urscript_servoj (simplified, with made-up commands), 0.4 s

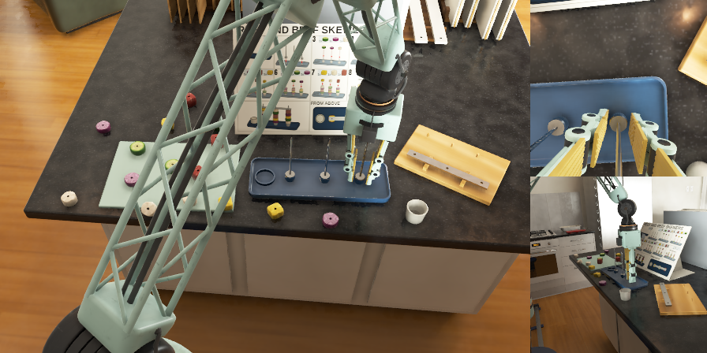R joints 34 40 108 0 31 156, 640 -415 42, 0 0 -100, -16 -99 0, 34. Torso joints 163. Camera -220 -251 1018, 65 6 -76, 9 -100 -1
servoj([0.5955, 0.7016, 1.8910, -0.0064, 0.5473, 2.7172])
rq_move(206)
set_torso([0.163])

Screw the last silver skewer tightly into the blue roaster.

servoj([0.5961, 0.7007, 1.8928, -0.0041, 0.5444, 2.0689])
